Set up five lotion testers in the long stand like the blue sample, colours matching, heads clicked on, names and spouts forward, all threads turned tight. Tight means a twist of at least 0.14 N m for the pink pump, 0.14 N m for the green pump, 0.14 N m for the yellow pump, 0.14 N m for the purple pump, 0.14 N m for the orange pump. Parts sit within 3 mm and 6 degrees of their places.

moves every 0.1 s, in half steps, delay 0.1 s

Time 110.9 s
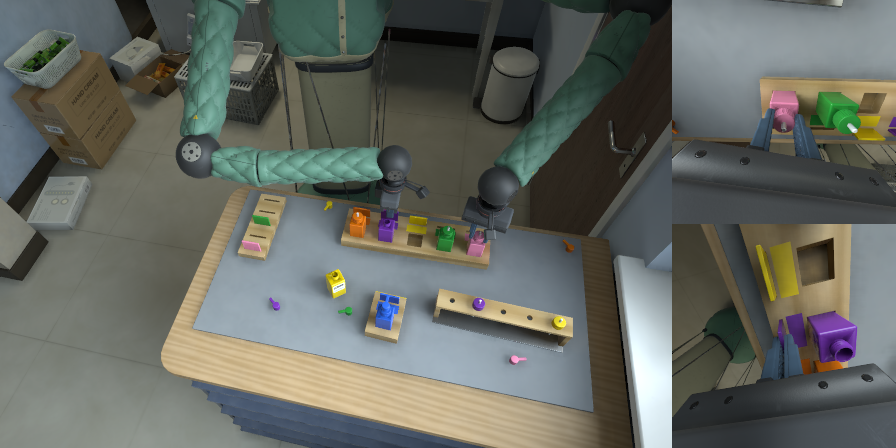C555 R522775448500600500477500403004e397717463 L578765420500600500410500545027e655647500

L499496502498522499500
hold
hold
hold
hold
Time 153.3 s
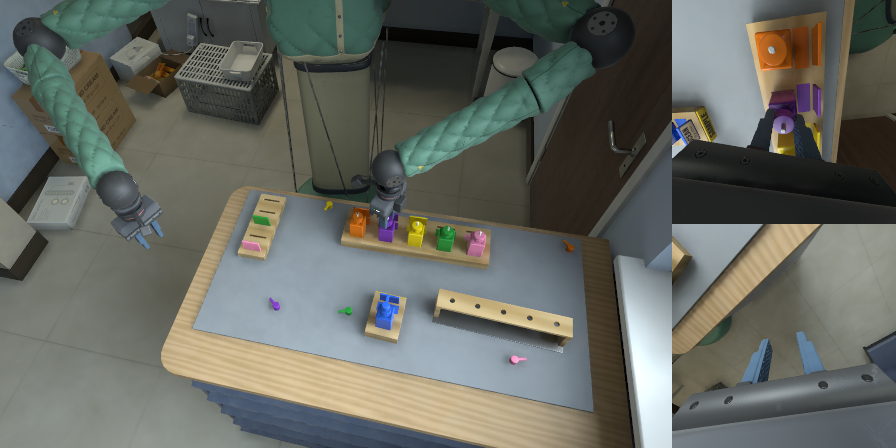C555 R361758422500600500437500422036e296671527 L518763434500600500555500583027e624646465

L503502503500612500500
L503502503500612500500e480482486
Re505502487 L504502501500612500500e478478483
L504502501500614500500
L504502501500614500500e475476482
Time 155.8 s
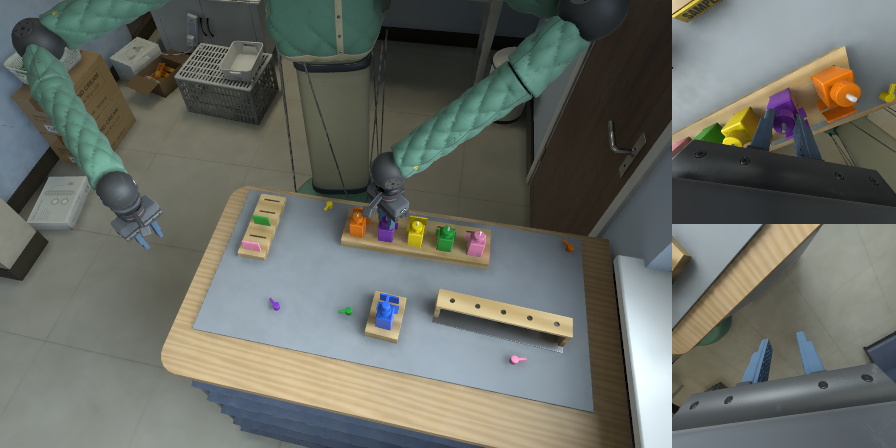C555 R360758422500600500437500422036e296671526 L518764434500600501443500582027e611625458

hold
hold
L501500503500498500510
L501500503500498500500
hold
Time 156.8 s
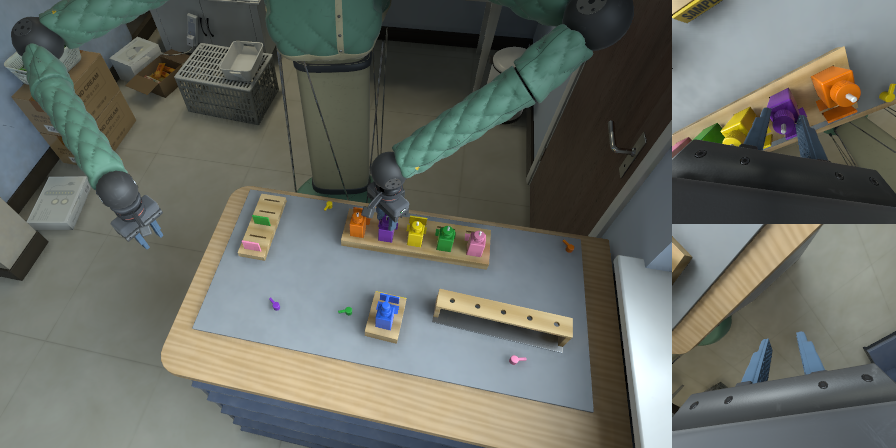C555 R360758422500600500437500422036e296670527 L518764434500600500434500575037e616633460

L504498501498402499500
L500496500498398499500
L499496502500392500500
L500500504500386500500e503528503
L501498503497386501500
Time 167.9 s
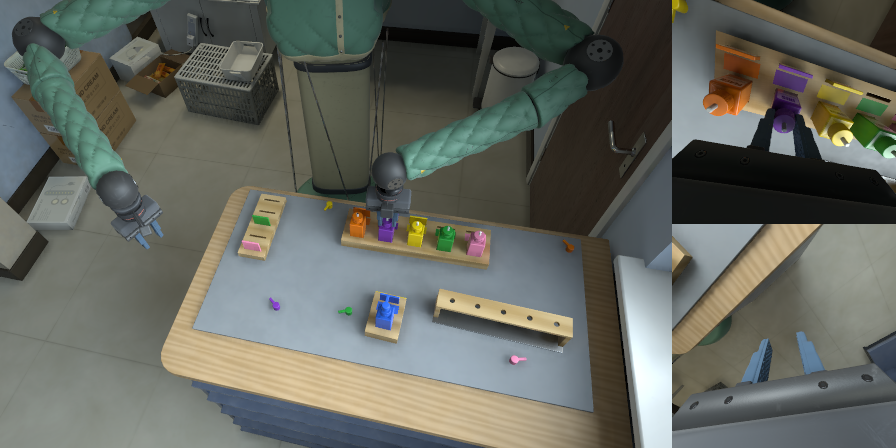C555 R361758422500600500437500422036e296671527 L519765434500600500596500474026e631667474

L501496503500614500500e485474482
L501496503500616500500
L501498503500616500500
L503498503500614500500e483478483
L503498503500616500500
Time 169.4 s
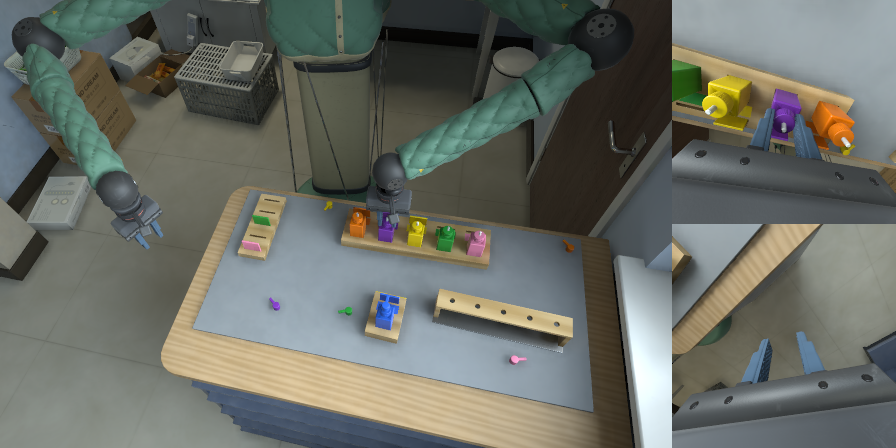C555 R360758422500600500437500422036e296671527 L519765434500600500404500527028e624647465

L502496501500586500500
L502496501500554500500
hold
hold
hold
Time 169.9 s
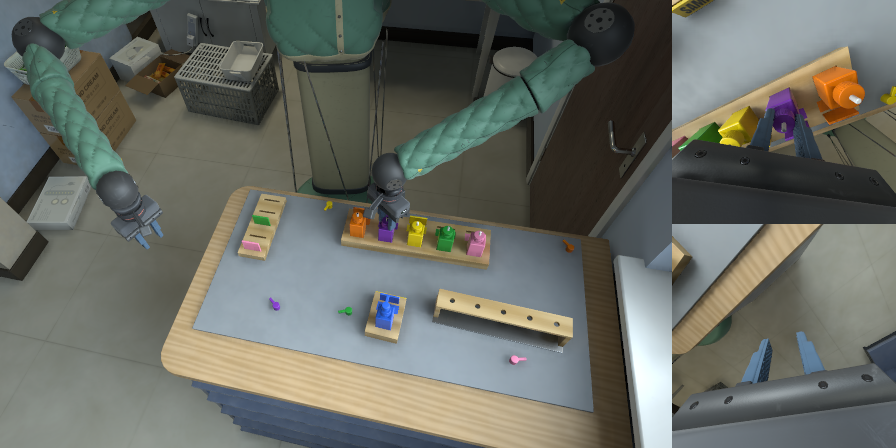C555 R361758422500600500437500422036e296671527 L518765434500600500438500578027e622643464

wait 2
R512492490 L503498503498502499510
R524484470500502500500
R542474445500504500500
R553468426500506500500 L502496501
R566462409500506500500 L502482501
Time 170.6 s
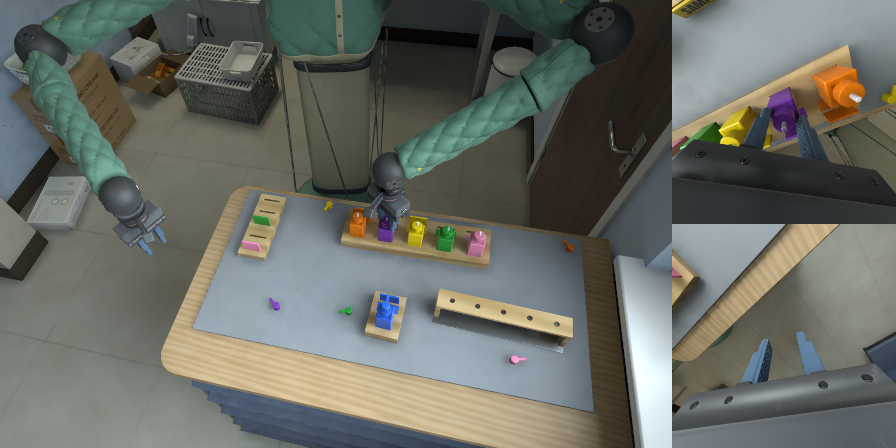C555 R365755416500600500436500423036e299672520 L519765434500600500439500579037e622643464

R570460404500506500500 L501462503e498482499
R573458403499506502500 L500432504e501462503
R571456403497506501500 L497408503499496502500e507454509
R570462404497506501500 L484398503499488502500e497452503
R569476406500506500500 L470404501500480500500
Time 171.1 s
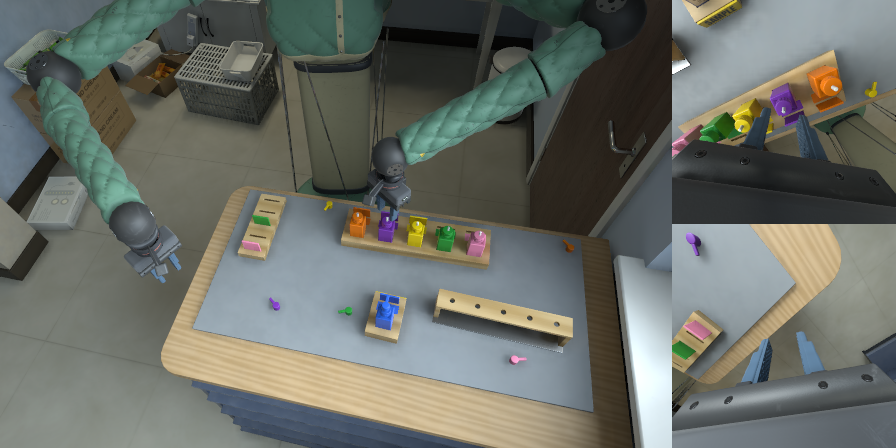C555 R385745387500600500431500427036e314675496 L518750434500600499437500578037e624635466

R558500419498504499500 L451426499501468498500
R547530437498504499500 L433454496502454501487
R528554459 L412486495502440501500e424506446
R515562478 L395506495500430500500e402516436
R505552493 L384520497500424500500e390528433
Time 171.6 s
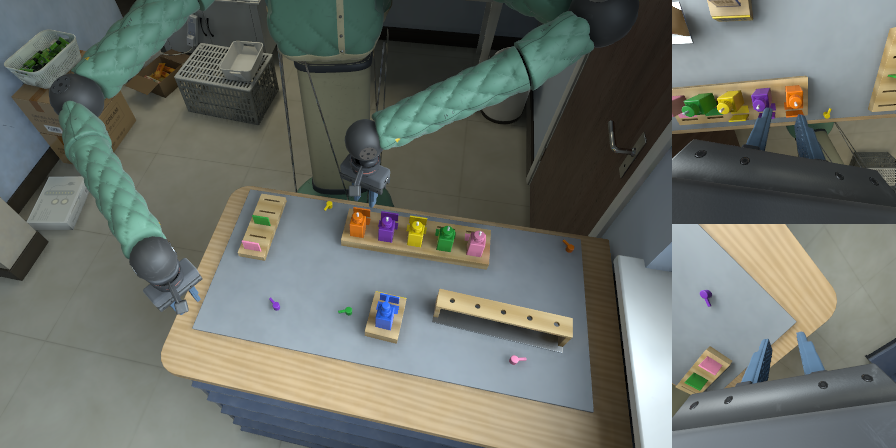C555 R397751369500600501429501430036e331679479 L500737433500600500411500546024e615628460

R499532502 L382524496500422500500e388536439
R502510505 L379524497498418499500e379540442
L382526496498418499500e382544449
L382524494499418502500e386548457
L387526494499418502500e389544465
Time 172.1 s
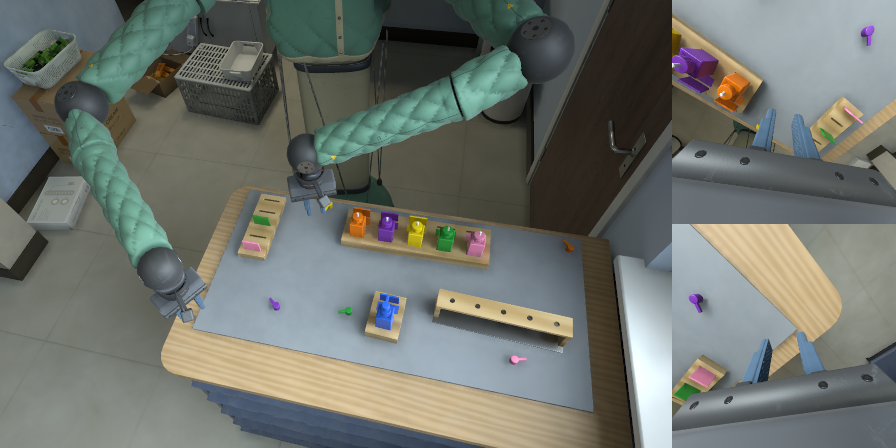C555 R397758369501600500429500430036e333683478 L468744431501600500403501475024e585635445

R504498501 L387526494499420502500e383548471
Re518508485 L382526494498418499500e381550477
L384528495500420500500e385552482
L391526495499424502500
L408544500499434502500
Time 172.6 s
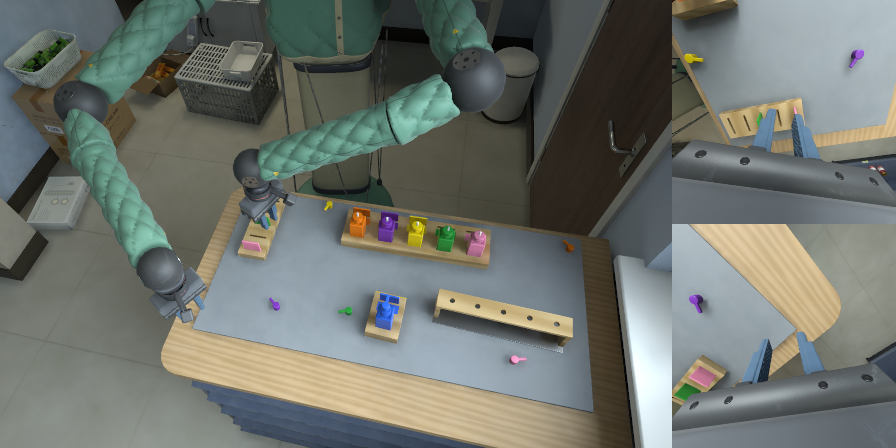C555 R397758368501600500429500430036e333682478 L437752428500600501445501416024e556644437

L429548497497450501500
L454556498497466501500e435558503
L477556500499480502500e456550505
L493544502499490502500
L501530503
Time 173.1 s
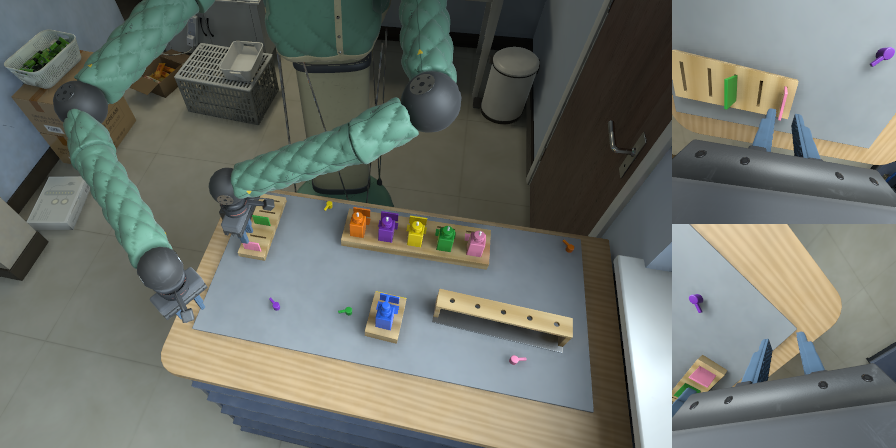C555 R397758369500600500429500430036e334682478 L422767427500600500478500402024e538657437

L502510501
L501500503
hold
hold
hold
hold
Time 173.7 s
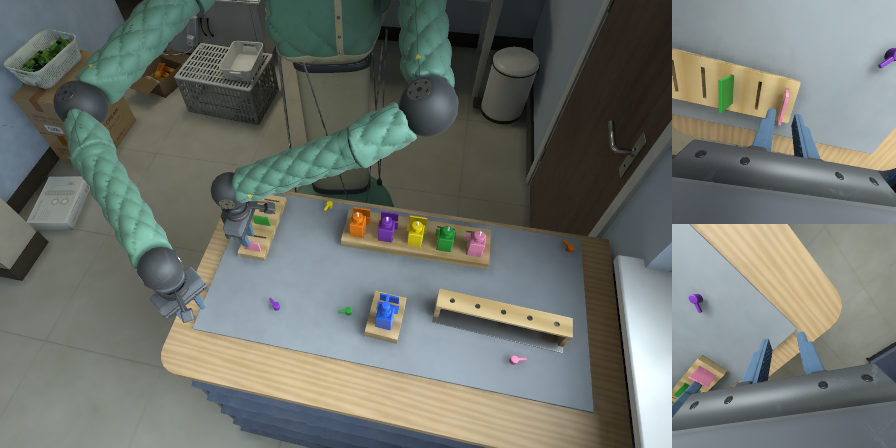C555 R397758369501600500429500430036e333683478 L422769428500600500479500402024e537660437

hold
R503496503 L504496501
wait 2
L501496503
hold
L501504503
L503518503500502500500
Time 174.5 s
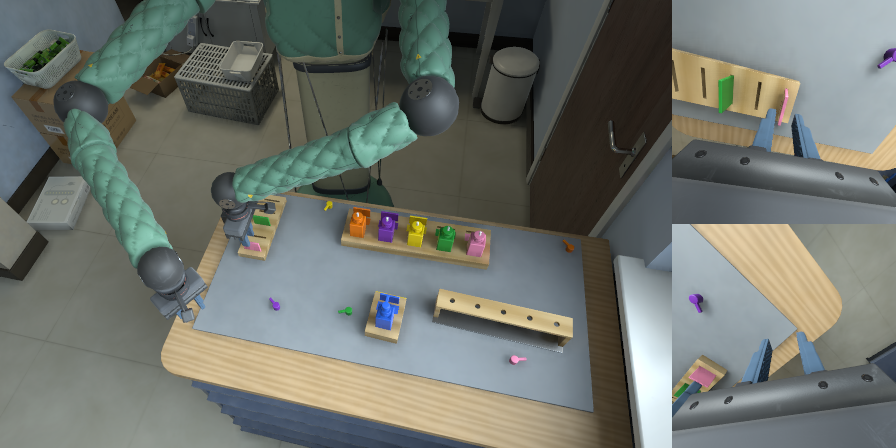C555 R397758369500600500429500430036e333683478 L422769427500600500479500402024e537659437

L505530504
L504534506500502500500
L502528505
L503516503
L504508501500500500476
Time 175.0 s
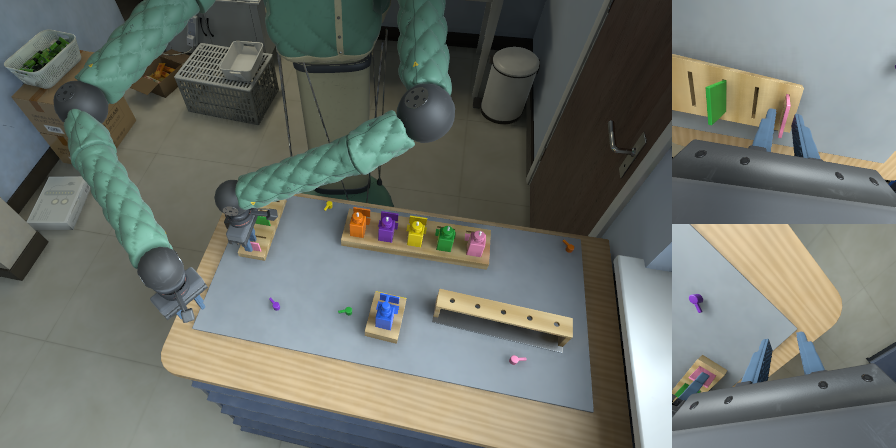C555 R397758369500600500429500430036e333683478 L422777428500600500477500403024e536665438

hold
hold
hold
hold
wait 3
L501478503e487496500
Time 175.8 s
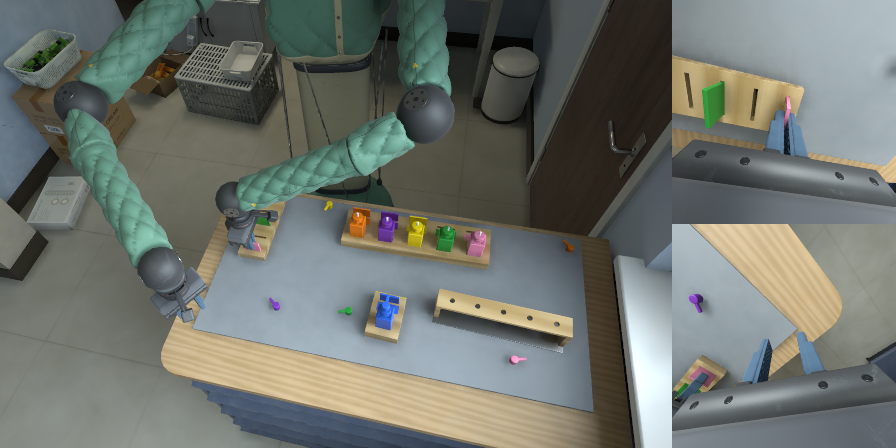C555 R397758369500600500429500430036e333683478 L423778428500600500477500403004e536666438

L503456503e493482497
L506424502e504464495
L512402502e519450494
L526384504
R506496502 L545382504
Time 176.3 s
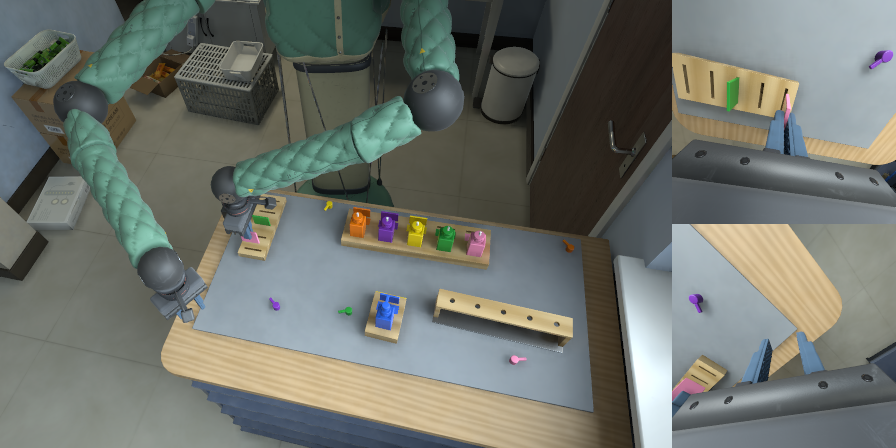C555 R397758369501600500429500430036e333683478 L424761428500600500477500403004e539656437

R517498506499502502500 L569400504e570446501
R532502512e522508487 L592426505e581454505
R556506521500504500500e531518480 L611458505e596474512
R576508526e536522477 L624484506e605490516
R594514533500504500500 L632496507e613500523
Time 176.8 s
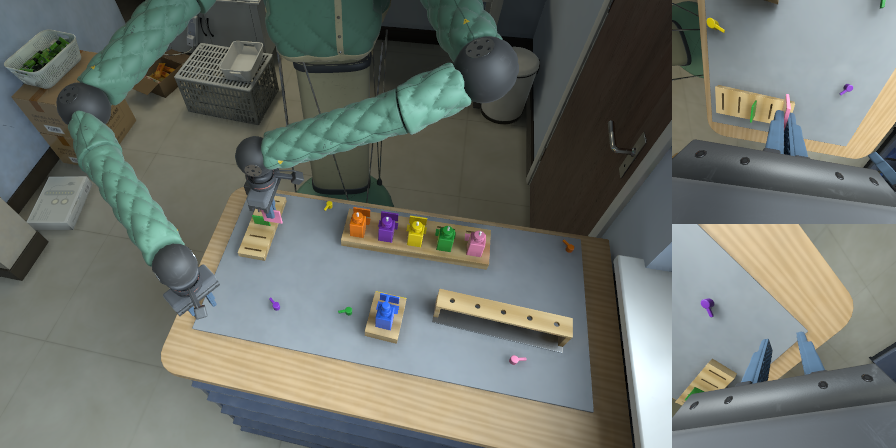C555 R406759372500600500427500431036e335683477 L446742429500600500477500403004e561640438

R602514536500506500500 L632498507e609500528
R607520540500506500500 L629500508e603496532
R601524538500506500500 L628500507
R594540535 L629500508
R575548528500504500500 L629502508e607504551
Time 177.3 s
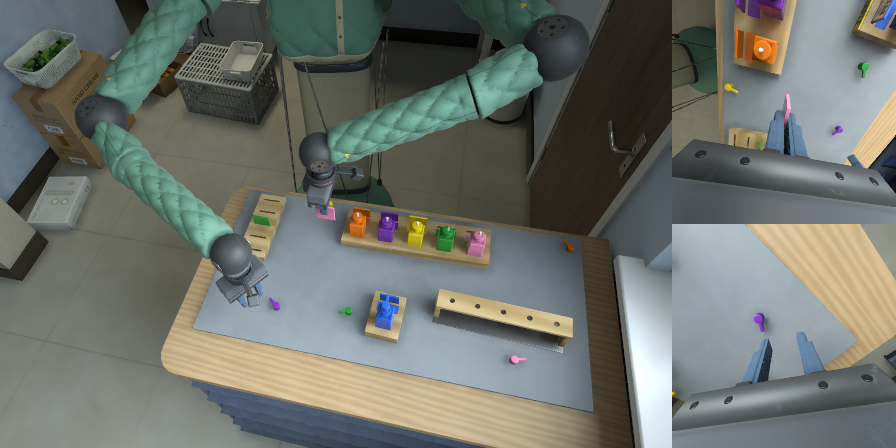C555 R432765381500600500424500435036e344689472 L481742430499600500477500403004e593637447

R554554520 L632500507e602498558
R530550511e538534489 L628500505e599498561
R512544507 L630500506e601502568
R504522501 L630496506e595500572
R499512504 L627504509e586508573
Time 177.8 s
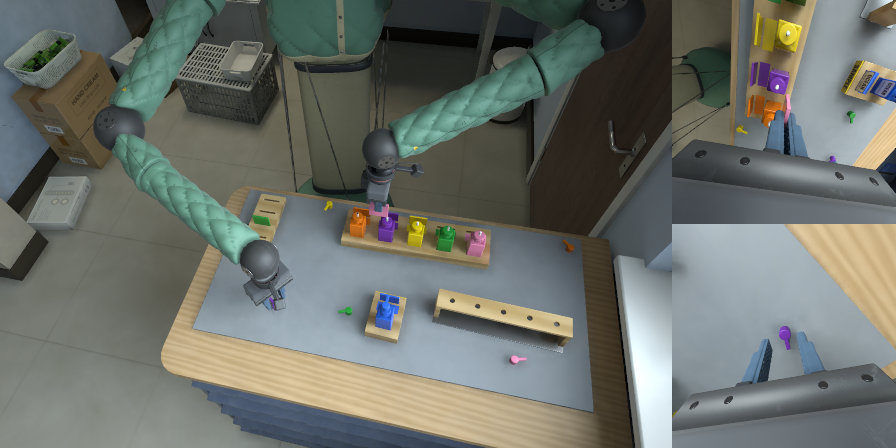C555 R443778384500600500423500436036e352696470 L516743431499600500477500403004e623635465

L628502507e587510582
L628498505e580508583
L629500508e575506586
L626498507
L626504507
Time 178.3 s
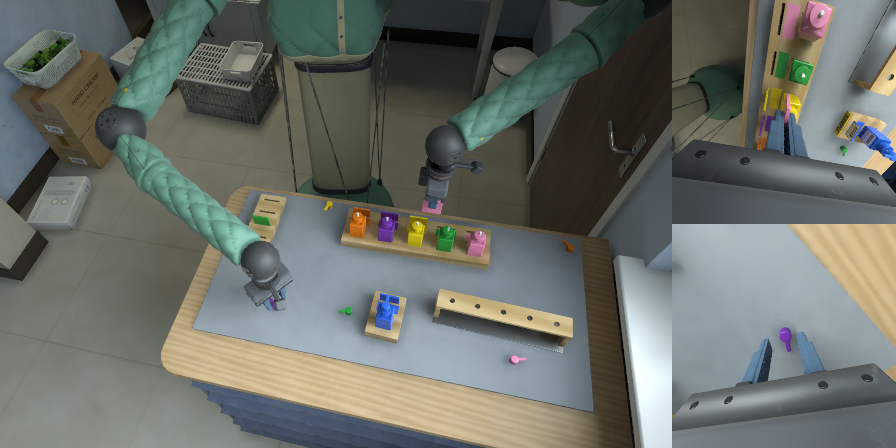C555 R443779384500600500423500436036e352697470 L550744433499600500477500403004e648636490

L622518505
L609538507e536518558
L583566506e514522525
L561584502
Re515506493 L535586503e495546490
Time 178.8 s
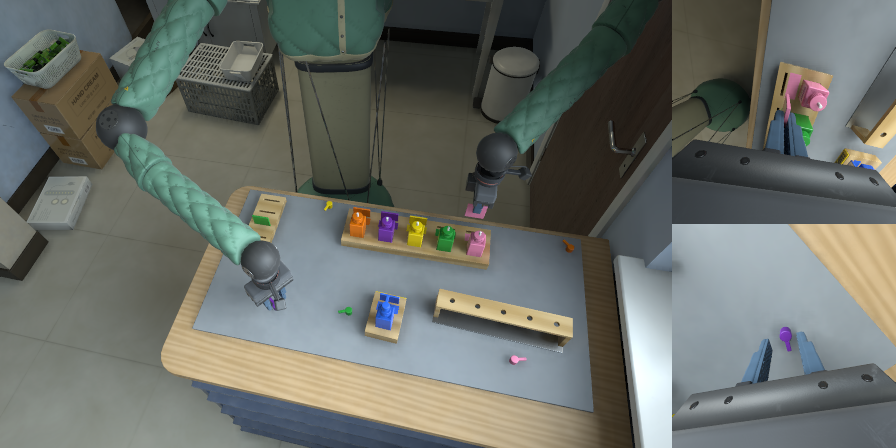C555 R443779385500600500423500436036e352698470 L579755434499600501477500403004e661640510

L514574503e490546481
L505554504498500499500
L499532504
L499512504
hold
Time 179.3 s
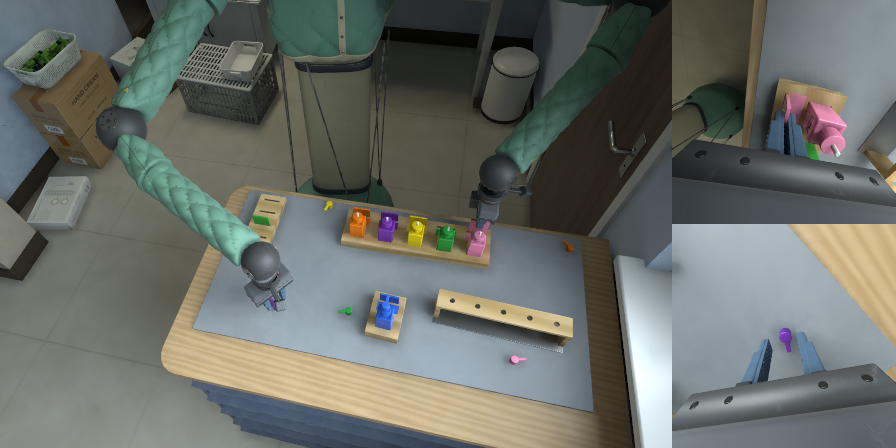C555 R443780384500600500423500436036e352698470 L583770434500600500477500403004e661649510

hold
hold
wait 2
R497498503 L495496502
R495498502 L493496502
R493498502
